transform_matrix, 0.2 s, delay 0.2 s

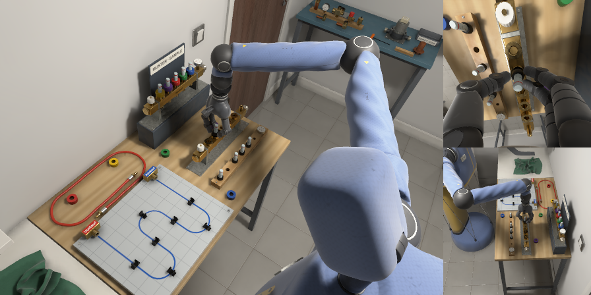R 756 -395 133, 0 -1 -100, 100 0 0, 23, tips 0 -24 175, 15 22 178, -15 21 178. Camera 85 301 1118, 45 -49 -75, -67 -74 9
matrix: -0.002 1.000 -0.004 0.756 1.000 0.002 -0.007 -0.395 -0.007 -0.004 -1.000 0.133; gripper: 0.023; thumb: 0.000 -0.024 0.175; index: 0.015 0.022 0.178; middle: -0.015 0.021 0.178

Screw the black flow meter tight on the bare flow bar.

matrix: -0.696 0.718 0.000 0.757 0.718 0.696 -0.005 -0.397 -0.004 -0.004 -1.000 0.134; gripper: 0.027; thumb: 0.000 -0.026 0.176; index: 0.015 0.024 0.178; middle: -0.015 0.024 0.178
